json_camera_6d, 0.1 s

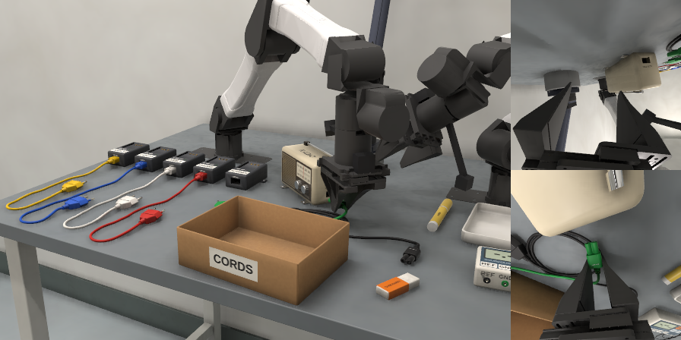R 144 59 951, 3 95 30, 96 -11 25, 19. L 256 -18 1039, -61 37 69, -77 -12 -62, 75. Camera 1169, -1 -95 -32
{"right": {"position": [0.144, 0.059, 0.951], "rotation": [-0.273, -0.286, 0.919, 0.962, -0.106, 0.252], "gripper": 0.019}, "left": {"position": [0.256, -0.018, 1.039], "rotation": [0.150, 0.920, -0.362, -0.774, -0.119, -0.622], "gripper": 0.075}}

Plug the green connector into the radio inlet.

{"right": {"position": [0.151, 0.059, 0.961], "rotation": [-0.340, -0.326, 0.882, 0.940, -0.126, 0.316], "gripper": 0.009}, "left": {"position": [0.256, -0.018, 1.039], "rotation": [0.151, 0.920, -0.362, -0.773, -0.118, -0.623], "gripper": 0.075}}
